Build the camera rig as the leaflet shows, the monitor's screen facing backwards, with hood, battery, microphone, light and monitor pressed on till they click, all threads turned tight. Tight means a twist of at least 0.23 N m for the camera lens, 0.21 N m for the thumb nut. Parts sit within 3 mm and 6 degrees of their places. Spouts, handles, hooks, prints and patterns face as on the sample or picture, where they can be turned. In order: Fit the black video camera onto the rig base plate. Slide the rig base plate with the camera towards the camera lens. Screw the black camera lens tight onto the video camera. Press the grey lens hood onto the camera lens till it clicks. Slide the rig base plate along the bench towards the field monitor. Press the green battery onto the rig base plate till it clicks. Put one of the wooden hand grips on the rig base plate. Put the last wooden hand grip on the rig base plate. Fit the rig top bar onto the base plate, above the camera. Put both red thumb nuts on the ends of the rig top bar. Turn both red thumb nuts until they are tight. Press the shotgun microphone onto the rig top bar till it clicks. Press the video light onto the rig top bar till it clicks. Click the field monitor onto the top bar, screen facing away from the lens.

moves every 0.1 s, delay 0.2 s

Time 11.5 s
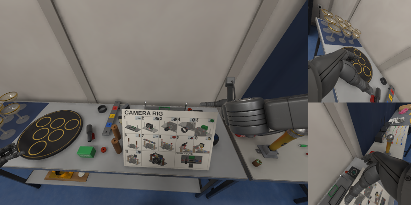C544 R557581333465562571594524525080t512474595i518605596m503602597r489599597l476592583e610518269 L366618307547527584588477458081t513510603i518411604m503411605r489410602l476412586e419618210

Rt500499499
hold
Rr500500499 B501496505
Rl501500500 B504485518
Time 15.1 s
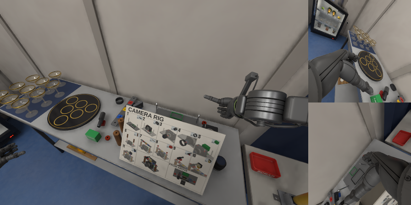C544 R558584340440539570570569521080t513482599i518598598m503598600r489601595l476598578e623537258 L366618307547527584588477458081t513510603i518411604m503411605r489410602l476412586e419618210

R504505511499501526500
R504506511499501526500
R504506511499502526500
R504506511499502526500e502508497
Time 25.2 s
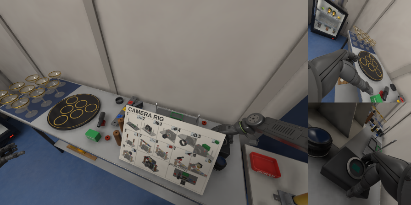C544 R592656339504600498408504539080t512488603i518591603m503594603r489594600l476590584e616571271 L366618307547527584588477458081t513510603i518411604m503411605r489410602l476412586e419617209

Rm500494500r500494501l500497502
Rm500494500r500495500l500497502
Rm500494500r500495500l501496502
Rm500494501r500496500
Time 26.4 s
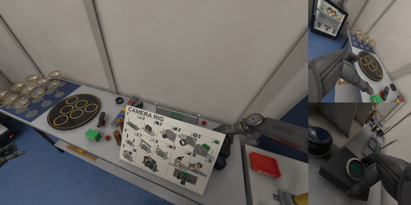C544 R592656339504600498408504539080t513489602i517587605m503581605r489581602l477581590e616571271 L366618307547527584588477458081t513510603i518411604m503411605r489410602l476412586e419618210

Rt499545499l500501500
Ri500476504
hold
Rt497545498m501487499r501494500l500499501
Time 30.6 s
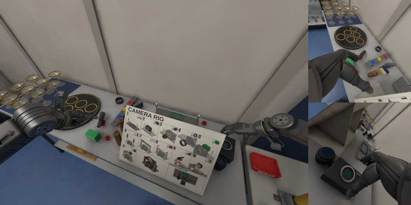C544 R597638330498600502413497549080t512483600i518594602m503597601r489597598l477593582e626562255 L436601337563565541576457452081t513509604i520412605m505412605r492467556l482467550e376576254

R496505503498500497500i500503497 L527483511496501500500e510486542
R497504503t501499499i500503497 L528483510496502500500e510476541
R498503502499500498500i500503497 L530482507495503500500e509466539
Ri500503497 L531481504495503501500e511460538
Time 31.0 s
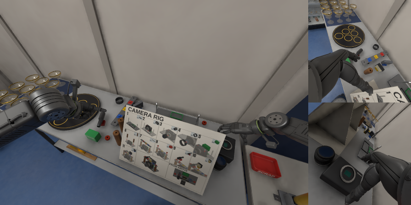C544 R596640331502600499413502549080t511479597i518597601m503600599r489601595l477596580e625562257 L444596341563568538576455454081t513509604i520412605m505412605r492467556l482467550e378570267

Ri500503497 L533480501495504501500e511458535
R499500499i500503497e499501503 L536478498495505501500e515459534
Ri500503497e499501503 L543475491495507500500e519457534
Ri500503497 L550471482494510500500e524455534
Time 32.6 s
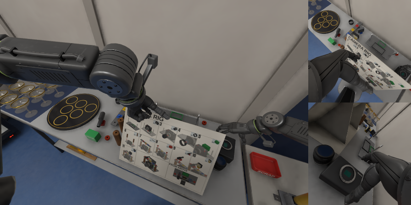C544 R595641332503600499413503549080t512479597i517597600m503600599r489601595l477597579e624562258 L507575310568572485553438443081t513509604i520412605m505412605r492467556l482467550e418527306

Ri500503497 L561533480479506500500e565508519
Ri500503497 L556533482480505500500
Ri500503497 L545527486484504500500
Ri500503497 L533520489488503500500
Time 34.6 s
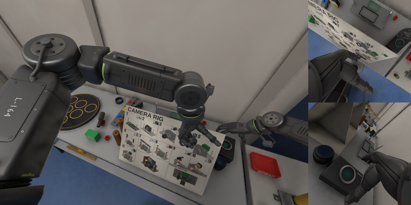C544 R595641331503600499413503549080t512479597i517597600m503600599r489601595l477597579e624562258 L539591298563562453549421463081t513509604i520412605m505412605r492467556l482467550e448533315

Ri500503497
Ri500503497
R500506499i500503497
R500516499499501500500i500503497
R501526499i500503497
R501533498i501503498l500499501
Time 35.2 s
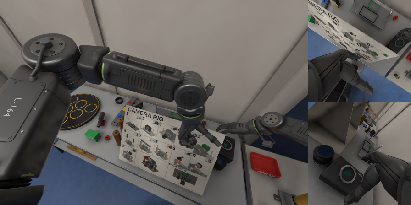C544 R595644332503600498413503549080t512479597i517598600m503600599r489601595l477597579e624563258 L538591298563562453549421463081t513509604i520412605m505412605r492467556l482467550e448532315

R500533498t500506503i501491504m500494504r500495504l500494505
R500529499t500511506m500489506r500489507l500491507
R499521499t501510504i500488504m500497500
Rt500498499i500499500m500499501r500498501
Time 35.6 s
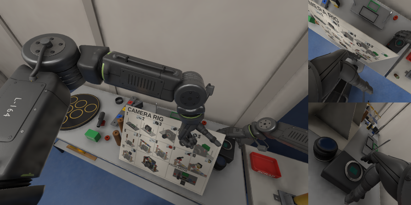C544 R595653331502600498413503550080t512483600i518590604m503595602r489596599l477592583e621569261 L538591298563562453549421463081t513509604i520412605m505412605r492467556l482467550e448532315

R500506498500500499500t500501500m500497502r500497501
Rt500518505i500494502m500496502r500495501l500497502
Rt501539505i499485503m500491501
Rt502554499i499475503m500488500
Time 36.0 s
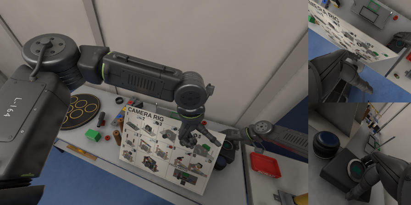C544 R595656331503600498413503550080t512486601i518587605m503591604r489590602l477587586e621570262 L539591298563562453549421463081t513509604i520412605m505412605r492467556l482467550e449532315

Ri499473504
Rt503550498i499468503m500490502r500496500l500497502
Ri499465503r501493501
hold
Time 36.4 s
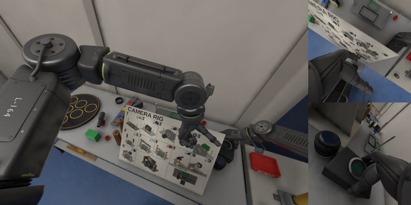C544 R596656332503600498413504550080t512494604i518590604m503586604r489587602l477586587e621570262 L539591298563562453549421463081t513509604i520412605m505412605r492467556l482467550e449533315

Ri499468503
hold
hold
R501498498
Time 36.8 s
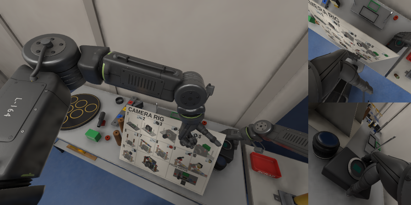C544 R596656332504600497413505550080t512491604i518587605m503585605r490585602l477585588e621570262 L539591298563562453549421463081t513509604i520412605m505412605r492467556l482467550e449533315

R500491498
R501482499
R500473501e505486495 L499499499
R500465503e505484496
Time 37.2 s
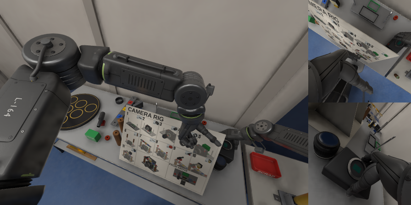C544 R596654331504600497413505550080t513492604i518586605m503585605r490585602l477584588e621569261 L539591298563562453549421463081t513509604i520412605m505412605r492467556l482467550e449532315

R500461505t503551495i499472500m500488500r499495501e504484497
R501463506t504539491i499471497m500490500r500496500e503486498
R501469505t506533476i499467487m500471495l500499500
R501478503t504523480i499472487m500471494r500497499
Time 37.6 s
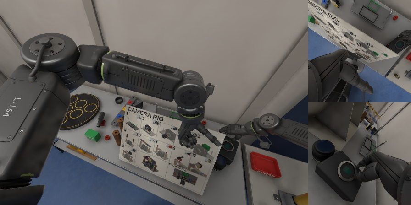C544 R596643333503600498413504550010t515542601i517556606m503573606r489579603l477583589e623564259 L538591298563562453549421463081t513509604i520412605m505412605r492467556l482467550e448532315

R500487502t497487507i499498501m500501500r500500499l500499501
Rt499482510i498501502m500509503r500498499l500501500
Rt500482510i499502503m500505503r500496500l500496502
Rt502494504i499497501l500498501
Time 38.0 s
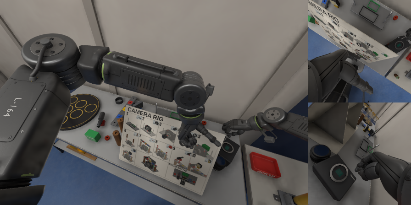C544 R596638334503600498413504550004t511538603i518549605m503561605r490576602l477582589e623562259 L538591298563562453549421463081t513509604i520412605m505412605r492467556l482467550e448532315

Ri500494500m500495500r500495500l500497501
Ri500494500m500494500r500496500l500496501
R499500498t500492500i500504500m500494500r499483500l499479503
R498501497500502500500t500487499i500512499m500501499r500486500l500483502
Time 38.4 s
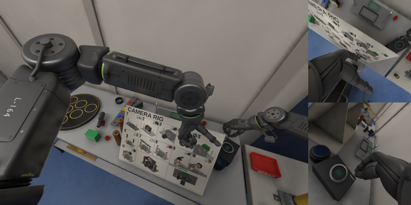C544 R596638334503600498413504550002t512536605i518545606m503555606r490571602l477578591e623562259 L538591298563562453549421463081t513509604i520412605m505412605r492467556l482467550e448532315

R498502495500504500500t500482499i500518500m500509499r500495499l500493500
R498502494500505500500t500481500i500519499m500515500r500508499l500507499
R498503493500505500500t500481500i500519499m500517501r500514500l500513499
R498503493500505500500t500481500i500518499m500518500r500517500l501512498
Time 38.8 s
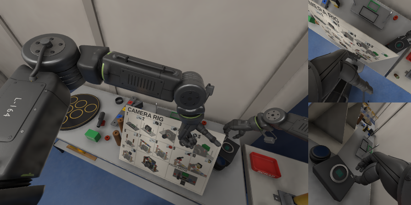C544 R596639333503600497415504552030t512518605i518560606m503561605r489562602l477565592e624562258 L538591298563562453549421463081t513509604i520412605m505412605r492467556l482467550e448532315

R497503493500505500500t500482500i500518500m500518500r500518500l501512497
R498503493500506500500t500482498i500518498m500518499r500517500l500512495
R498503493501505500500t500483495i500516495m500517497r500518496l499515492
R498503493501506500500t498484493i500514493m500516494r500515494l499515490
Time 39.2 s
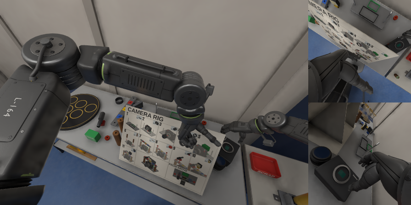C544 R596640331503600497419504558080t512493604i518587605m503587605r489587602l477583588e625562256 L538591298563562453549421463081t513509604i520412605m505412605r492467556l482467550e448532315

R497503493500505500500t499489495i500512494r500511494
R497503493500505500500t501494497i500509495
R497503493500505500500i500505496
R497503493500506500500i500504497
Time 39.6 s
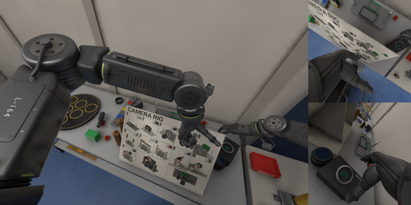C544 R595641329502600498422503562080t512480599i518596601m503599600r489600596l476596579e625561254 L538591298563562453549421463081t513509604i520412605m505412605r492467556l482467550e448533315

R498503493500506500500i500504497
R498503493500505500500i500504497
R498503493500505500500i500503497
R498503493500505500500i500503497
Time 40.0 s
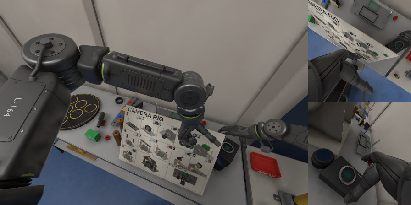C544 R595642328502600497426503567080t513479598i518597601m503600600r489600596l476597579e626561252 L538591298563562453549421463081t513509604i520412605m505412605r492467556l482467550e448533315

R497503494501505500500
hold
R498500497
hold
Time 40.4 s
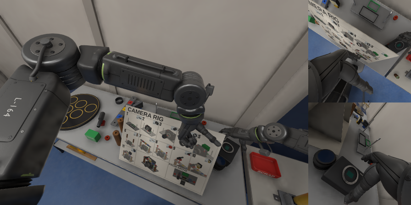C544 R595644326502600498429503570080t513479598i517597601m503600600r489600596l476597579e627561250 L538591298563562453549421463081t513509604i520412605m505412605r492467556l482467550e448533315

hold
hold
R499508499499500499500
R500518498
R500525498
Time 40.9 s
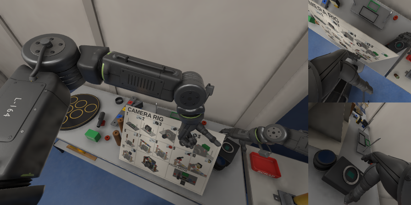C544 R595644326502600498429503571080t513479598i517597601m503600600r489600596l476597579e627561250 L538591298563562453549421463081t513509604i520412605m505412605r492467556l482467550e448533315

R499526498500501499500
R499524499
R499520498
R499513499
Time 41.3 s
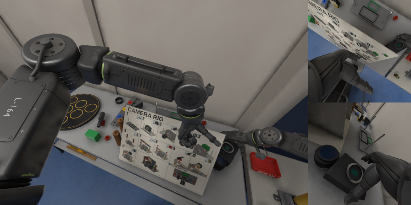C544 R595651325503600497430504571080t513479598i517597601m503600600r489600596l476597579e625565253 L538591298563562453549421463081t513509604i520412605m505412605r492467556l482467550e448533315

R499508499
hold
hold
hold
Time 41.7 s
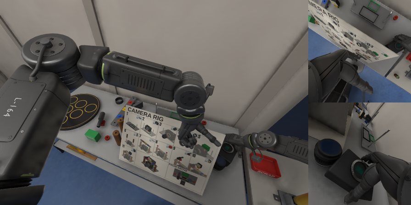C544 R595656325503600497430504571080t513479598i517597601m503600600r489600596l476597579e625567254 L538591298563562453549421463081t513509604i520412605m505412605r492467556l482467550e448532315

Rt500503501i500495502m500497502r500498502l500497502
Rt500505503i500488505m500494504r500496503l500495504
Ri500493503r500495503
Rm500494503r500494503l500495504
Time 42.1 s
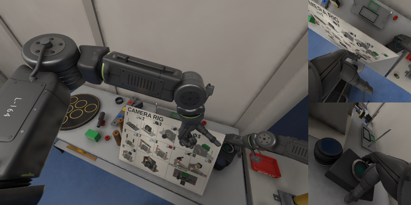C544 R595656326503600497430504571080t513482599i517592603m503597601r489599597l476594581e625567254 L538591298563562453549421463081t513509604i520412605m505412605r492467556l482467550e448533315

Rt500504501m500494502r500495503l500495503
Rt500504502m500494502r500495503l500495504
Rm500495501r500495502l500496503
R499499499t500501500m500496500r500494501l500498501
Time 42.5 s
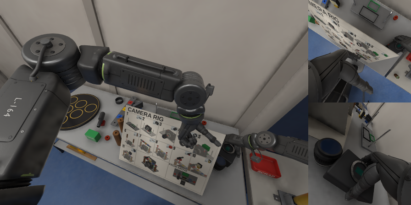C544 R595656325503600497430504571080t513485601i517589604m503590605r489592601l476588585e625567254 L538591298563562453549421463081t513509604i520412605m505412605r492467556l482467550e448533315

Rm500495500r500495500l500498501
Rm500495500r500495500l500496502
Rm500494500r500495500l500495502
Rm500495500r500495500l500499501
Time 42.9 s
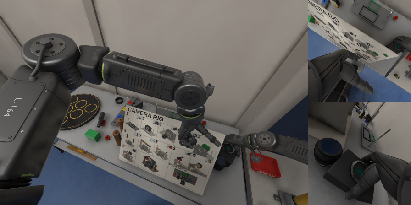C544 R595656325503600497430504571080t513485601i517589604m503584605r489585602l477583588e625567254 L538591298563562453549421463081t513509604i520412605m505412605r492467556l482467550e448533315

Rm500495500r500495500
Ri500499500m500499500l500499500
Rt499514504i500493502m500497500
Rt499527505i500487503m500494500r500496500l500498501
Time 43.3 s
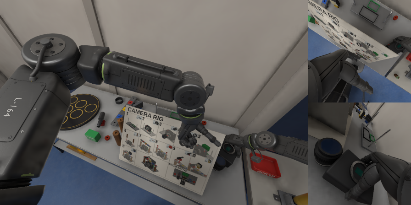C544 R595656325503600497430504571080t514484601i517587605m503580605r489580602l477580590e625567254 L538591298563562453549421463081t513509604i520412605m505412605r492467556l482467550e448533315

Rt499537504i500484503m500491500r500495500l499501500
hold
Rm501490500r501494501l500498501
Ri500483503
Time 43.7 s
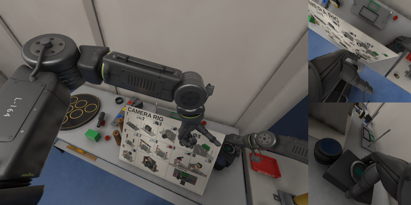C544 R595656326503600497430504571080t514487602i517586605m503580605r489580602l477581590e625566254 L538591298563562453549421463081t513509604i520412605m505412605r492467556l482467550e449533315

Rt498533502
Rr500495500
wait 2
R500498498
R500494499e501495499
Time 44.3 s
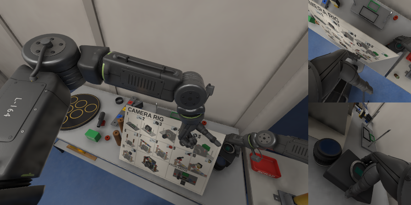C544 R595656326504600497430505571080t515488602i517587605m503581605r489581602l477580590e625566254 L539591298563562453549421463081t513509604i520412605m505412605r492467556l482467550e449533315

R501491499t496532502r500494501
R500489500
R499490500
R499492500
hold
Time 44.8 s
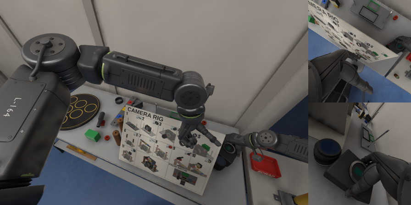C544 R595654325503600497430505571080t514488603i517585605m503581605r489580602l477579590e625564253 L538591298563562453549421463081t513509604i520412605m505412605r492467556l482467550e448532315

Ri500487502m500489499r501495500l500501500
Rt501534502i500486500m500487498r500497500l500498501
Rt503534501i500484498m500488498r500497499
hold
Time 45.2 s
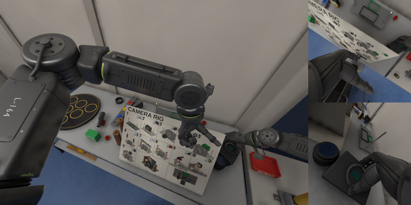C544 R596652326504600497430505572067t510496604i517576608m504575605r490575603l477578590e626564254 L539591298563562453549421463081t513509604i520412605m505412605r492467556l482467550e449533315

Rt503535501r500496500l500498501
R499503498t502535500m500488498r500496500
R500499499
R500495499l500499500
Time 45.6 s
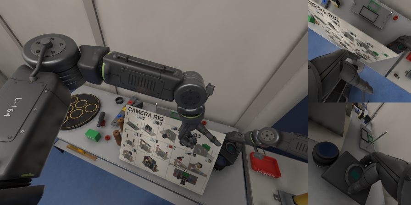C544 R596651326504600496430506571065t511497605i518575606m504575605r490574602l477575592e626563254 L539591299563562453549421463081t513509604i520412605m505412605r492467556l482467550e449533315

R500491499
R500489499
R499489499t501532499i499484499m500487498r500495500l500498500
R498491499
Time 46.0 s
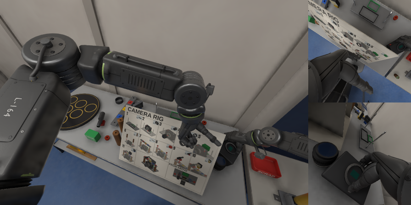C544 R596650326503600497430505571062t512500606i518575606m504574605r490574602l477574592e625563252 L538591298563562453550421463081t513509604i520412605m505412605r492467556l482467550e448532315

Rt503529498m500489499r500496500
Rt503521495i500488498m500491499r500496500l499499500
Rt503524486i500475493m500477497r500496500l499499500
Rt502519488i500479494m500478497r500496499l500499500
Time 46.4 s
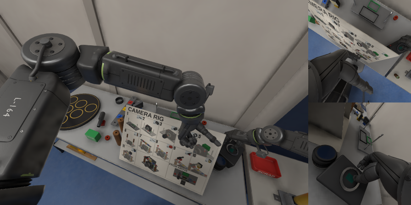C544 R596648326503600497430504571017t513531604i517560605m504562604r490568602l477572592e626562252 L539591298563562453549421463081t513509604i520412605m505412605r492467556l482467550e449532315

Rt499492504i501504502m500504502r500497500l500497500
Rt499486507i501504503m500508503r500495500l500495500
Rt499489506i500501502m500503503
Rt499499502m500496501r500495500l500496500
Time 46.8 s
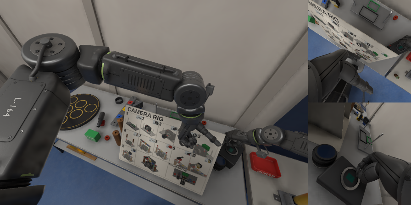C544 R596648326503600497430504571007t513534603i518553605m503554605r490563602l477568592e626562252 L538591298563562453549421463081t513509604i520412605m505412605r492467556l482467550e448532315

Ri500495500m500495500r500495500l500495500
Rt500504500i500495500m500494499r500495500
Rt500496500i500501500m500502500r500493500l500489500 L497499500
R501499498502501500500t500489500i500509500m500509500r500501500l500497500 L489496506502500499500
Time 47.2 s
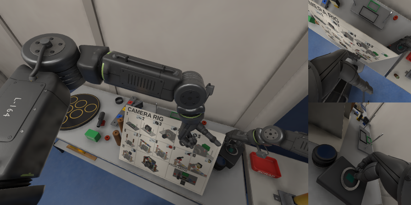C544 R596648326503600497430504571002t513533605i517548605m503547605r490556602l477562592e626562252 L538591298563562453549421463081t513509604i520412605m505412605r492467556l482467550e448532315

R504498496504501499500t500483500i500515500m500515500r500508500l500505500 L479492515504501497500
R506498495505502499500t500482500i500517500m500517500r500513500l500512500 L467487526506501495500
R506498494506502499500t500481500i500518500m500518500r500515500l500516499 L457483534507501494500
R506499494506502499500t500482500i500518500m500518500r500517500l500516498 L450481539509501493500
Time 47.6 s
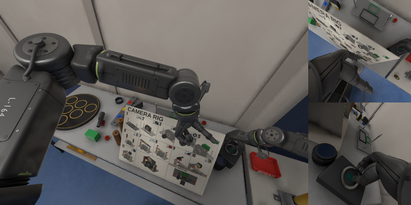C544 R597648326504600500431502572031t512518605i517562606m503562605r490562602l477564592e626562250 L533589302565561455547421460081t513509604i520412605m505412605r492467556l482467550e442532315

R507499494506502499500t500481500i500518500m500518500r500519500l500515496 L447480542509502493500
R506499494505502499500t500482498i500517498m500518499r500516500l500512495 L446479542510502492500e441503481
R506498495505503499500t500483495i500515495m500517496r500517496l500511494 L446479543510502492500
Ri500509495 L445479543510501492500
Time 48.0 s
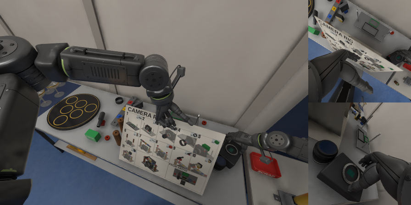C544 R600648324505600507433498574080t512492604i518588605m503587605r489587602l477585587e628562246 L516582318569560460539422451081t513509604i520412605m505412605r492467556l482467550e423533311

R502499497i500505497 L445479544510501493500
Ri500504497l499504497 L444479544510501493500
Rr500501500 L445479544510502493500
L445479543510502492500
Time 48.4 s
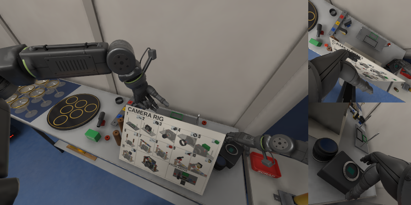C544 R601648324505599509434497575080t512484601i517591603m503596602r489596599l477591584e628562244 L501576330573558465533424443081t513509604i520412605m505412605r492467556l482467550e407536303

L446480543510502492500
L448480541509501493500e478507482
L451482538509501493500
L459485532507501495500
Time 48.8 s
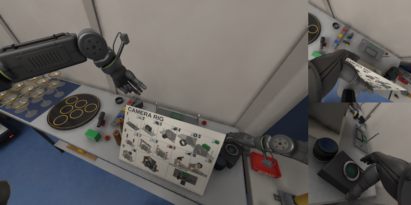C544 R601648324505599509434497575080t512483600i517592603m503596602r489596599l477592583e628562244 L485569345577555469525428435081t513509604i520412605m505412605r492467556l482467550e397540296

L469488524506500496500
L481493514
hold
L496498502501500499500
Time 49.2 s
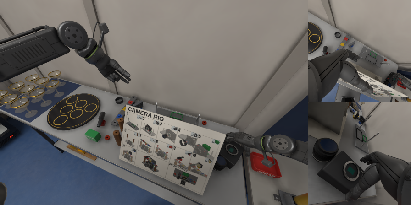C544 R601647324505599509434497575080t512483600i517592603m503596602r489596599l477592583e628562244 L474565354580553472521432430081t513509604i520412605m505412605r492467556l482467550e394541293

hold
hold
hold
hold
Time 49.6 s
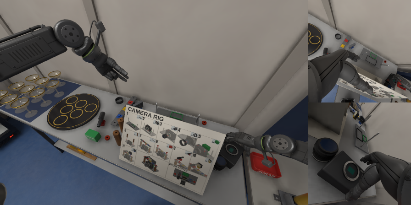C544 R601647324505599509434497575080t512483600i517592603m503596602r489596599l477592583e628562244 L473565355580553472520432430081t513509604i520412605m505412605r492467556l482467550e393541293

hold
R500499500
L501500498
R500500499
R500500499
L500499499
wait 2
